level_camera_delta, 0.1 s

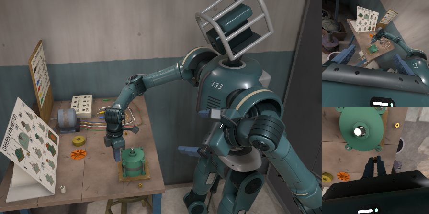R -185 858 1028, -1 100 0, 42 0 -91, 11. L 88 468 665, -64 43 63, 49 -40 77, 110. Base. Camera 973, 0 51 86, 100 0 0

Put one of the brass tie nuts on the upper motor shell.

R530463503501483499490 L500500500 B500500500
